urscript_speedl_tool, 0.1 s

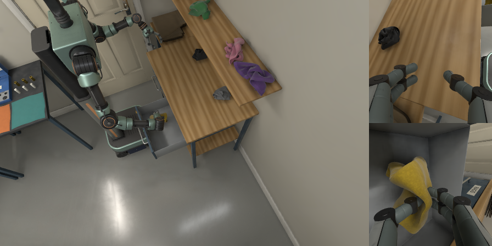R -295 1405 761, -21 71 68, -28 -71 65, 3, tips 0 -18 144, 12 2 146, -12 3 147. L -293 1227 1312, 56 74 -37, -79 33 -51, 44, tips 0 31 145, 12 -30 147, -12 -30 146. Base. Camera 2148, -6 90 44, 100 6 0

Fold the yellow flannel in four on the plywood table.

speedl(in_tool([0.000, 0.068, 0.041, 0.03, 0.08, -0.02]), a=5) # right
rq_move(255) # right
set_thumb([0.000, 0.000, 0.000]) # right
set_index([0.000, 0.000, 0.000]) # right
set_middle([0.000, 0.000, 0.000]) # right
speedl(in_tool([0.000, 0.000, 0.000, 0.00, 0.00, 0.00]), a=5) # left
rq_move(165) # left
set_thumb([0.000, 0.000, 0.000]) # left
set_index([0.000, 0.000, 0.000]) # left
set_middle([0.000, 0.000, 0.000]) # left
set_base([0.000, 0.000, 0.00])
